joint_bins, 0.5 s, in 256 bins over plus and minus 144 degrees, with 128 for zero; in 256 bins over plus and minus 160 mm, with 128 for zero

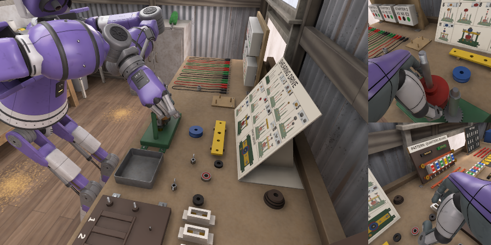R joints 144 54 -108 117 -125 84 -41, 585 -229 239, 50 26 -82, 46 -89 0, 25, tips 16 19 106, 16 74 108, 6 44 74, -10 40 66. L joints 128 16 -109 122 56 -100 168, 472 4 102, 33 -26 -91, -62 -79 0, 41, tips 14 -10 125, 15 -86 125, 6 -45 63, -10 -43 56. Torso joints 403. Base. Camera 694 -679 529, -16 80 -58, 98 19 0

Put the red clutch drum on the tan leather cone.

128 128 128 128 128 127 128 66 128 128 128 128 128 128 128 128 128 128 128 128 127 128 127 128 127 128 128 69 128 132 129 127 123 129 128 128 128 128 128 128 128 128 128 128
